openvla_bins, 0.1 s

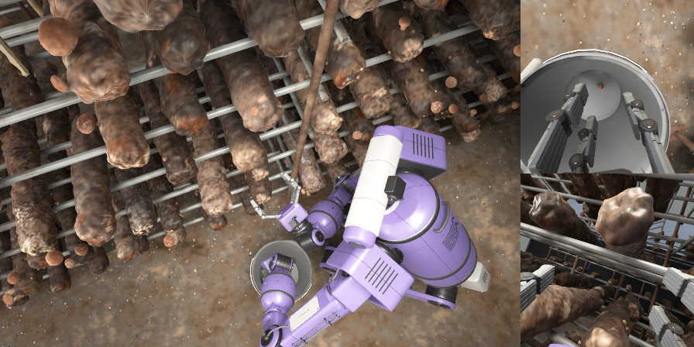R 22 44 1294, -64 -76 -12, 75 -65 8, 128. L 32 430 1702, -21 31 93, -51 -85 17, 45. Camera 2047, 1 -33 -94

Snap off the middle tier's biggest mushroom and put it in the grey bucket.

128 128 128 128 128 128 255 124 122 112 128 126 129 90
